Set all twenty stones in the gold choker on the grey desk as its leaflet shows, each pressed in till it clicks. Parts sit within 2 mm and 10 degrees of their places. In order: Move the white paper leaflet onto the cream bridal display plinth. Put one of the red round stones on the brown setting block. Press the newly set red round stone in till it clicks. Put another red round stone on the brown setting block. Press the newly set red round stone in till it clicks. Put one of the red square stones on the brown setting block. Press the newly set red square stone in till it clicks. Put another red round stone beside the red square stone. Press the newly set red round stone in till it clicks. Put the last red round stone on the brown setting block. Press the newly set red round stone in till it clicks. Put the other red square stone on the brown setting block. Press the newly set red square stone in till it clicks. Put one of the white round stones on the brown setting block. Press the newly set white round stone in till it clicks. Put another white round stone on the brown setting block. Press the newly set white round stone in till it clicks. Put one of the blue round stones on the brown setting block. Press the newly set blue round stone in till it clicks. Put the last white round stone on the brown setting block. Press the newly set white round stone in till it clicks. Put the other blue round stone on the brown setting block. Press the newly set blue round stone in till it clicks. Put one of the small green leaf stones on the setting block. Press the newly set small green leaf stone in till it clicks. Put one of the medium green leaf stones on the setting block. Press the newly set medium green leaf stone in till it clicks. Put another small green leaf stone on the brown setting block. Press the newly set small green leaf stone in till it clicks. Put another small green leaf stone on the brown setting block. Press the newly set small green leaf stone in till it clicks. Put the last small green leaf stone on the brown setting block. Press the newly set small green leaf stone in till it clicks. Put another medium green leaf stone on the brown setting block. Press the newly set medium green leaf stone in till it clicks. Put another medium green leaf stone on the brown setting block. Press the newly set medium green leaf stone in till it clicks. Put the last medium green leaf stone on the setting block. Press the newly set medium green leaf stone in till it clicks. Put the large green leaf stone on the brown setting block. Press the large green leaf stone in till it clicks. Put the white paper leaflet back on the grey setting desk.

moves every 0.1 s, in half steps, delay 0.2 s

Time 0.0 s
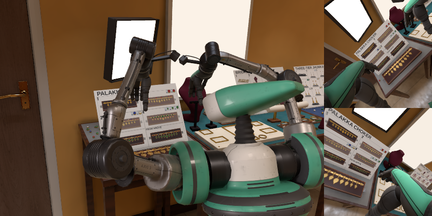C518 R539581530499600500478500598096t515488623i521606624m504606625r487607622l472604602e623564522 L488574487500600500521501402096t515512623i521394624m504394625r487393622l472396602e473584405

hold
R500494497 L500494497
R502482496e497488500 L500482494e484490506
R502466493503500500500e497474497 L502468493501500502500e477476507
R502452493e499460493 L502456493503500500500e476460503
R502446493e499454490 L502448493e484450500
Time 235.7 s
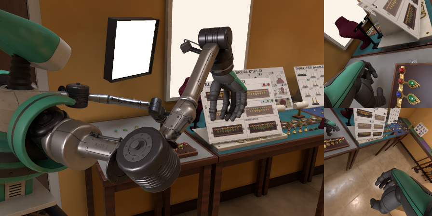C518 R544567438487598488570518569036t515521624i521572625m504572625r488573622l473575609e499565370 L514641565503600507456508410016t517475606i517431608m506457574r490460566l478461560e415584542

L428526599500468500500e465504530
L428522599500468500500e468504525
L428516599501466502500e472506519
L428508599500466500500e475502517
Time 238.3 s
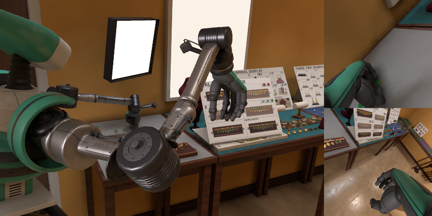C518 R544567438487598488570518569036t515521624i521572625m504572625r488573622l473575609e499565369 L472653619499600507517508402011t517472607i517435608m506457574r490460566l478461560e401588552

Lt500498500i501505500
Lt500497500i500506500
L500500500t500500499i500502499
Lt501498498i501503497m500500498r500500498l501500498
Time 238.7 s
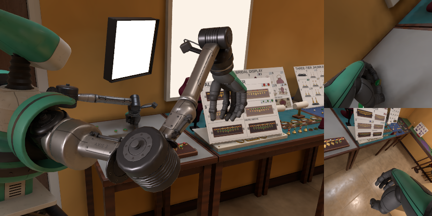C518 R544567438487598488570518569036t515521624i521572625m504572625r488573622l473575609e499565369 L472653619499600507517508402006t517469607i518440608m506457574r490460566l478461560e401588552

Lt501496498i501504497m500500497r500500497
L500492500m500500497l501500497
L500480500t500496498i501505498m500500497r500500497
L502472493500504500500i501506498m500500497r500500497l501500497
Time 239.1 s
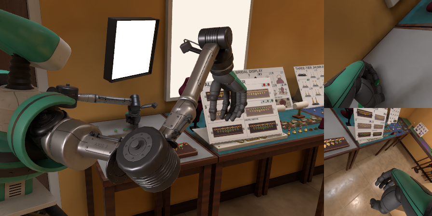C518 R544567438487598488570518569036t515521624i521572625m504572625r488573622l473575609e499565369 L472653619499600507517508402005t518469606i519441608m506457573r490460564l479461558e401588552

L508474481500512500500m500500497r500500497
L519482460500526500500
L532492434500542500500m500500497r500500497l500500498e463492524
L544498413500554500500e463492521
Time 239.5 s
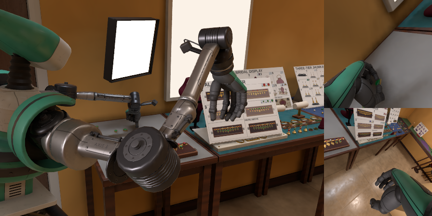C518 R544567438487598488570518569036t515521624i521572625m504572625r488573622l473575609e499565369 L473648616499600508511508401005t518468607i519440609m506457569r490460561l480461555e396586555

L548500399500562500500e470496516
L552496394500566500500i501506497m500500497r499499498l500499498e476498511
L553492393498568501500e486496508
L553484393498568501500e494494505
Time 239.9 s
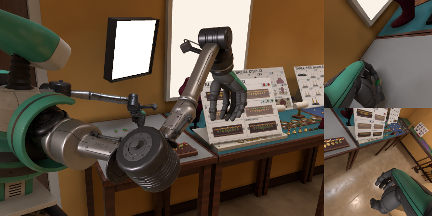C518 R544566438487598488570518569036t515521624i521572625m504572625r488573622l473575609e499565369 L481647601502600508478508403005t518468607i519440609m506456566r491460558l479461553e391585558

L555476391497568500500m500499499r500499499l500499499e501492502
L555472391499568498500e506490498
L555476391499568498500e515492493
L556484393499568498500r500498499l500499500e526496488
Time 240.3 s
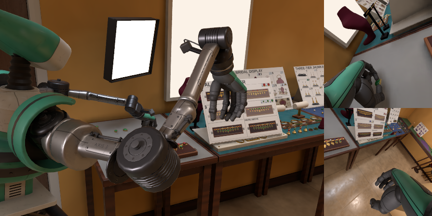C518 R544566438487598488570518569036t515521624i521572625m504572625r488573622l473575609e499565369 L495644576505600506431508428005t518468607i519440609m506456563r490459557l479459551e390584559

L556494393497568500500e535500483
L554502397497566500500e541502478
L551506402499562498500
L541504420499552498500
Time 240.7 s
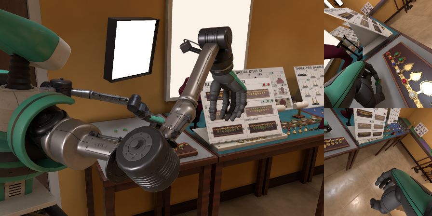C518 R544567438488598488570518569036t515521624i521572625m504572625r488573622l473575609e499565369 L505641557507600504408508462005t518468607i519440609m506456563r490457556l478458551e394583557

L527504443499536498500
L515502471499520498500
L507502489
L502500499
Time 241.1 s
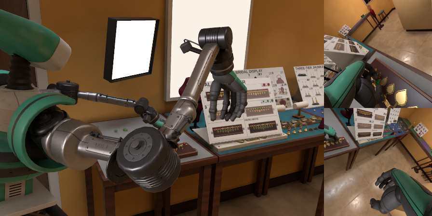C518 R544567438487598488570518569036t515521624i521572625m504572625r488573622l473575609e499565369 L514642540508600501400508500005t518468607i519440609m506456563r490457556l478458551e403585552

hold
hold
L500506500500502500500
L500512500500504500500
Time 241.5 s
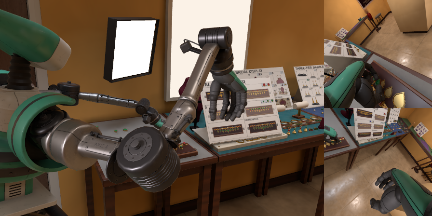C518 R544567438487598488570518569036t515521624i521572625m504572625r488573622l473575609e499565369 L515643539508600500400508501005t518468607i519440609m506456563r490457556l478458551e403585552

L500514500
L500510500
L500506500
hold
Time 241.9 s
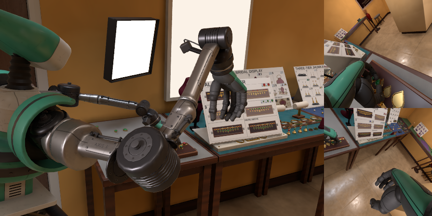C518 R544567438487598488570518569036t515521624i521572625m504572625r488573622l473575609e499565369 L515645539508600500400508503005t518468607i519440609m506456563r490457556l478458551e403587551

hold
Lt499498498i500505497
L500498500500498500500t500499499i500502499
Lt500501500i500499500
L500496500t500502500
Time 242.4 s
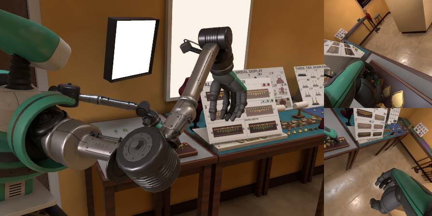C518 R544567438487598488570518569036t515521624i521572625m504572625r488573622l473575609e499565369 L515645539508600500400508503005t518468607i518440608m506456563r490457556l478458551e403587551

L500492500t500503500i500498500
L500488500t500503501i500497500
L500486500t500504500i500495500m500500501
L499488498t500501500m500501505r500501502l500500503
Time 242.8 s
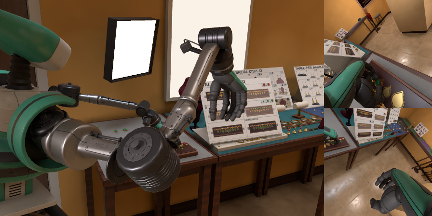C518 R544567438487598488570518569036t515521624i521572625m504572625r488573622l473575609e499565369 L515644539508600500400508502009t518470607i518439609m506456563r490457556l478458551e403586551

Li499498499m500502507r500502506l501502505
L500498500m500501507r500502505l501503505
Lm500500506r500503504l501502504
Lr500502503l500500503
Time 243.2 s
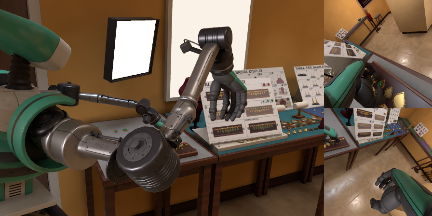C518 R544567438487598488570518569036t515521624i521572625m504572625r488573622l473575609e499565369 L515643539508600500400508502012t518472607i518434608m506457569r490459560l478459555e403586551

Lt499497500i500503500m500499503r500500505l500500503
Lt500495500i501505500
L500500500500502500500i501505500
Li501505500
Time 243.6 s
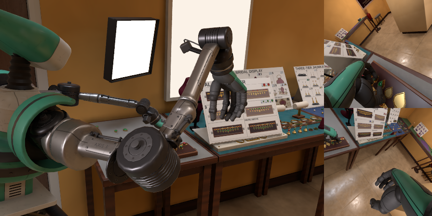C518 R544567438487598488570518569036t515521624i521572625m504572625r488573622l473575609e499565369 L515643539508600500400508502011t518472607i517435608m506457573r490461564l479460558e403586551

Lt500498500i501505500
L500500500i500505500
Lt499498500i500505500
L500502500t500497500i500505500
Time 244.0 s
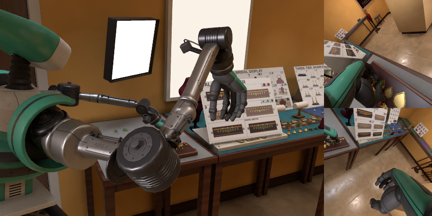C518 R544567438487598488570518569036t515521624i521572625m504572625r488573622l473575609e499565369 L515643539508600500400508503002t518467607i519442608m506456574r490460566l479461559e403586551

L501502502501500502500t500497500i501505500
L500508500t500496499
L500514500
L498518501t500496500
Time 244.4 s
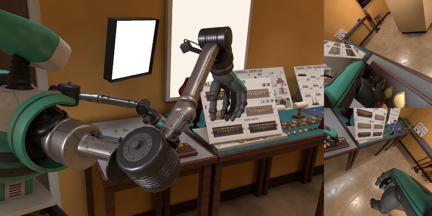C518 R544567438487598488570518569036t515521624i521572625m504572625r488573622l473575609e499565369 L515643539508600500400508503000t518464607i519447608m506456574r490460566l479461559e404586551

L498522501
L498526501t500497501
L498530501
L498530501t500497501
